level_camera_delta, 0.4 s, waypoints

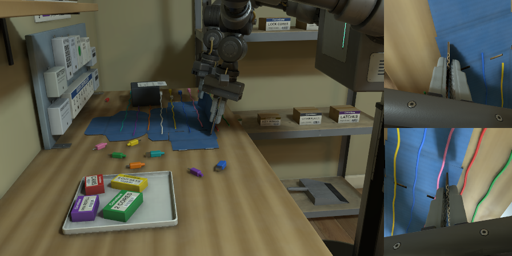R 33 319 1277, -22 97 -6, 79 21 57, 6. L 63 318 986, -23 97 0, -90 -21 39, 7. Base. Camera 371, -1 33 94, 100 2 0

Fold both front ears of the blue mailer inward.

R477500473523422498502 L471498524478579492497 B500500500
